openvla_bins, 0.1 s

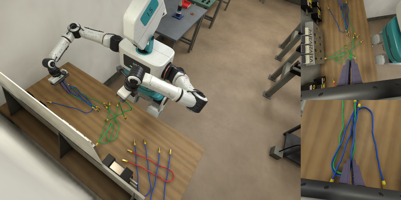R -622 -66 1264, 13 66 74, -50 69 -53, 5. L -148 -4 900, -35 38 86, 55 -66 51, 5. Base. Camera 1095, 9 -57 -82

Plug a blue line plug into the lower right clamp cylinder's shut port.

128 128 128 128 128 128 0 128 116 124 126 130 126 0 128 128 128
